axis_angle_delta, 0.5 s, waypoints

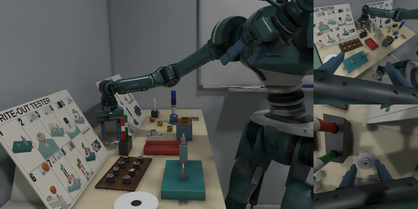R 529 -397 46, 0 0 -100, 99 -14 0, 50. L 322 133 370, 24 -76 -61, -97 -25 -6, 110. Base. Camera 804 661 402, -41 -89 -20, -90 43 -3

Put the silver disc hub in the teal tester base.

right position: -0.2 -0.2 -2.4; rotation: 0.36 0.39 -0.85 0.7
left position: 0.0 0.0 0.0
base: 0.0 0.0 0.0
